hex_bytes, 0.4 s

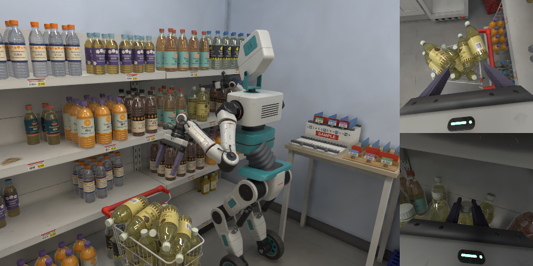R 28 285 2256, -87 20 44, 45 0 89, 30. L -157 567 1294, -32 89 -32, -75 -4 66, 106. Base. Camera 1423, 1 28 96, 100 -3 0

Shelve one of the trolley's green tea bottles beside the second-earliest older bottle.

8677DD8AF800800800D828008008008008008002C5800800800
